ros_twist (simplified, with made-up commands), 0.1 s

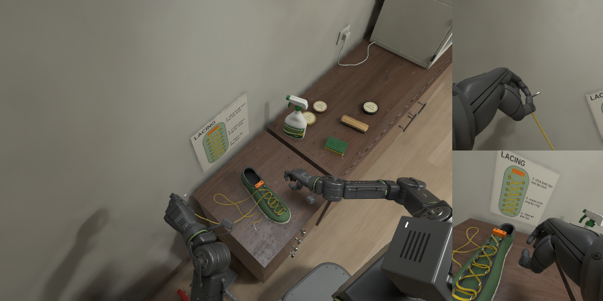R 511 -77 158, 35 38 -86, 94 -13 32, 5, tips 14 27 90, 15 52 92, 6 36 63, -8 34 56, -18 32 50. L 555 315 523, 72 -19 -67, -69 -29 -66, 0, tips 15 -32 91, 16 -43 92, 6 -37 55, -8 -35 48, -18 -35 44. Base. Camera 193 322 1295, 46 -22 -86, -59 -80 -10

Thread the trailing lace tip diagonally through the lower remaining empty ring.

right_twist: {linear: {x: 0.000, y: 0.000, z: 0.000}, angular: {x: 0.00, y: 0.00, z: 0.00}}
right_gripper: {position: 0.005}
right_thumb: {thumb_x: 0.000, thumb_y: 0.000, thumb_z: 0.000}
right_index: {index_x: 0.000, index_y: 0.000, index_z: 0.000}
right_middle: {middle_x: 0.000, middle_y: 0.000, middle_z: 0.000}
right_ring: {ring_x: 0.000, ring_y: 0.000, ring_z: 0.000}
right_little: {little_x: 0.000, little_y: 0.000, little_z: 0.000}
left_twist: {linear: {x: 0.017, y: -0.064, z: -0.229}, angular: {x: -0.09, y: 0.21, z: -0.05}}
left_gripper: {position: 0.000}
left_thumb: {thumb_x: 0.000, thumb_y: 0.000, thumb_z: 0.000}
left_index: {index_x: 0.000, index_y: 0.000, index_z: 0.000}
left_middle: {middle_x: 0.000, middle_y: 0.000, middle_z: 0.000}
left_ring: {ring_x: 0.000, ring_y: 0.000, ring_z: 0.000}
left_little: {little_x: 0.000, little_y: 0.000, little_z: 0.000}
cmd_vel: {linear: {x: 0.000, y: 0.000}, angular: {z: 0.00}}
